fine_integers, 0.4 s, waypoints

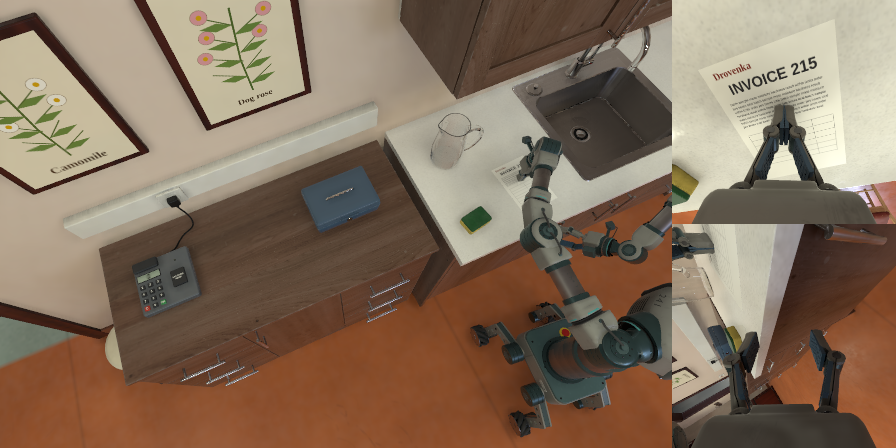R 411 50 3, 66 43 -62, -52 -33 -79, 66. L 671 76 15, 9 -2 -100, -19 -98 1, 0. Base. Camera 132 919 1373, 39 -8 -92, -30 -95 -5
41125,5029,315,-20112,10971,-5304,6576,67107,7566,1519,31099,-3022,1395,0,0,0,0

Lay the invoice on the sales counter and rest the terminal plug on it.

41239,5043,239,-20219,10962,-5283,6576,64373,7205,1147,31130,-3162,1355,0,-7,-16,1
